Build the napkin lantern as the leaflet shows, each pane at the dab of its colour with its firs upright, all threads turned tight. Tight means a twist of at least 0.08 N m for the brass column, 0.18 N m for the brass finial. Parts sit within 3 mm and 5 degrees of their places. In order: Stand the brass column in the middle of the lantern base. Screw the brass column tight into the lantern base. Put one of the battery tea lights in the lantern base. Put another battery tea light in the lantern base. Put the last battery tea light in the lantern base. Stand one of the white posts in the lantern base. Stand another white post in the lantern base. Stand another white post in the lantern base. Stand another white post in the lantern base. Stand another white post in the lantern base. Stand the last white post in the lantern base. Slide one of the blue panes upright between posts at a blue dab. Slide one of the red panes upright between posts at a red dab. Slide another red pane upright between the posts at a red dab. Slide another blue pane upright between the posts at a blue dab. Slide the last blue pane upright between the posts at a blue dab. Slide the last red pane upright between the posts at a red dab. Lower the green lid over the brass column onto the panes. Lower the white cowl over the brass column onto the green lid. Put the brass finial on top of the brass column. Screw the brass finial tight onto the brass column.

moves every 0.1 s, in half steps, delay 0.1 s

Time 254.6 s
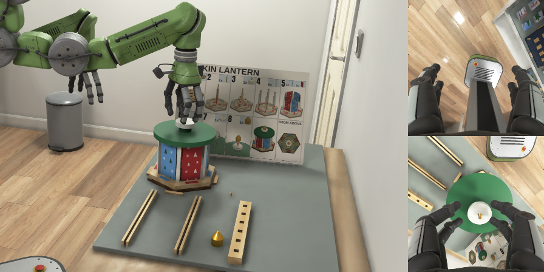C522 R487610562501600500435501576053t518465646i518535646m482535646r482465646e413571554 L400632665500600500565500424126t518574647i518426647m482426647r482574647e331590635

R509518393500408502500e507504472
R523530382498406500500e519498468
R533536378498406498500
R537542377500404498500
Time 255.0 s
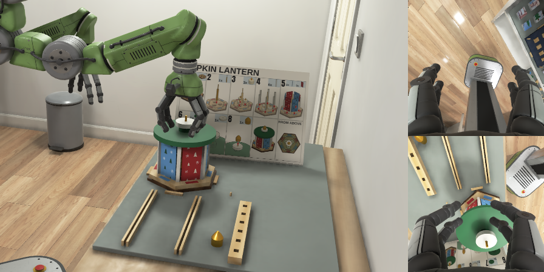C522 R489614539499600500402499518053t518465646i518535646m482535646r482465646e417572547 L400632665500600500565500424126t518574647i518426647m482426647r482574647e331589635

R539546377500404498500
R541550379498404498500
R544554384498406498500
R543558390497410496500
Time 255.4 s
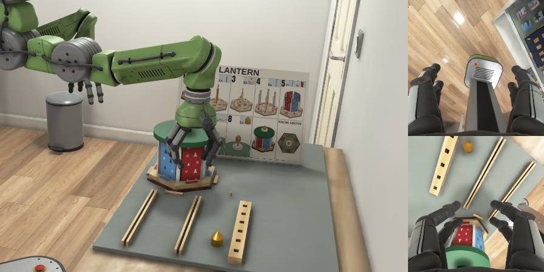C522 R498625513499600501414499450053t518465646i518535646m482535646r482465646e428570536 L400632665500600500565500424126t518574647i518426647m482426647r482574647e331589635

R540562397499416496500
R536562410499426496500
R531562425497438496500
R521556449497452496500
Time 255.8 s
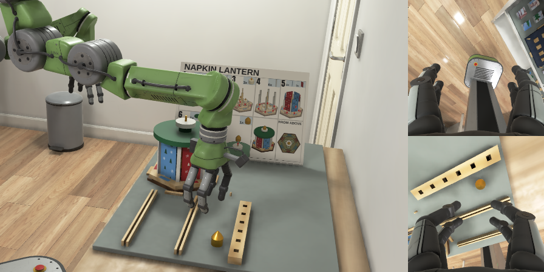C522 R507639491499600501456500410053t518465646i518535646m482535646r482465646e440567524 L400632665500600500565500424126t518574647i518426647m482426647r482574647e331589635

R510542478497472496500
R503526495497488496500e502520498 Le500498500
R500510502
hold
